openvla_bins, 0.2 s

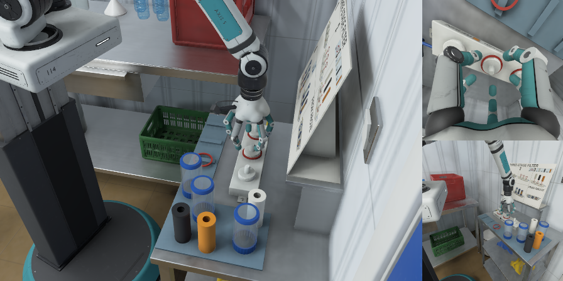R 108 -7 1107, 1 76 64, 66 -49 57, 74, tips 0 -44 147, 41 -14 146, 26 36 147, -27 37 147, -42 -14 146. Base. Camera 807, -1 -76 -65

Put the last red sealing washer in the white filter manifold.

96 128 126 128 123 123 144 128 126 128 131 127 128 129 130 128 127 130 128 126 127 128 128 128 128
